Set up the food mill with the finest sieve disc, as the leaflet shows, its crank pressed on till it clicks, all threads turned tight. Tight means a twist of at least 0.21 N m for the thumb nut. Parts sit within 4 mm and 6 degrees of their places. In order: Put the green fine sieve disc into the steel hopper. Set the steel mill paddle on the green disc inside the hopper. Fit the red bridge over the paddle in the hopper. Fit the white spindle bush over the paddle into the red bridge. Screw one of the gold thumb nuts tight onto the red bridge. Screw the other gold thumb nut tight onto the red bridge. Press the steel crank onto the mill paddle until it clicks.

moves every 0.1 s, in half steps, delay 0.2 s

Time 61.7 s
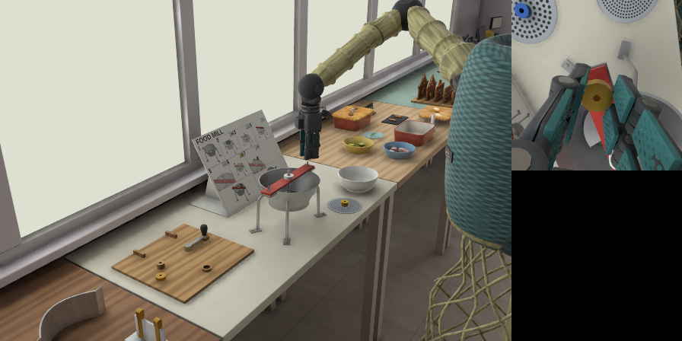C524 R544679680500600500534500406025e633573742

R502510499
R500508500e499506502
Re501508502
hold
hold
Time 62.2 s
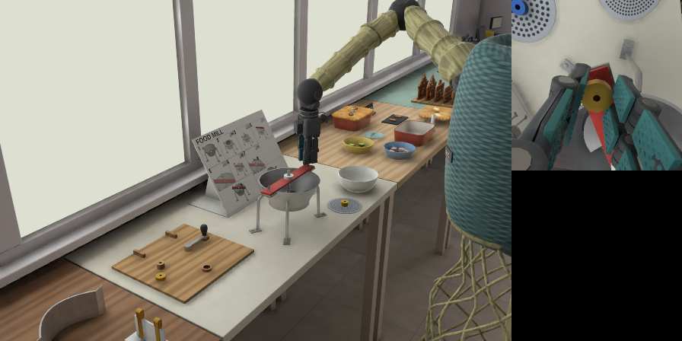C524 R543684679500600500534500406025e631573742

R501504498502500501500
R501510498
R500512500
R500508500500506500500
R500504500500544500500
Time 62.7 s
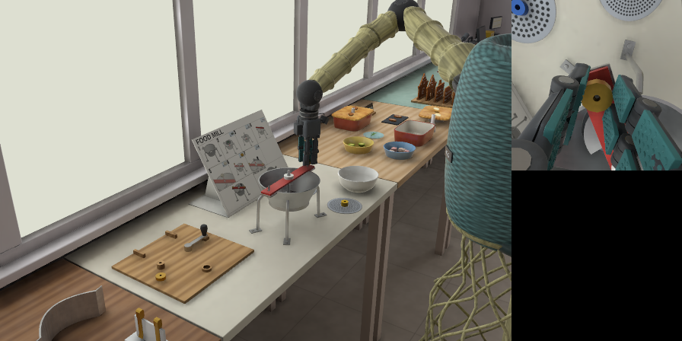C524 R543685679500600500534500406025e630573742

R500504500500584500500e496500499
R500504500500602500500
R500504500500606500500e498500499
R500504500500608500500
R500504500500608500500e498500499
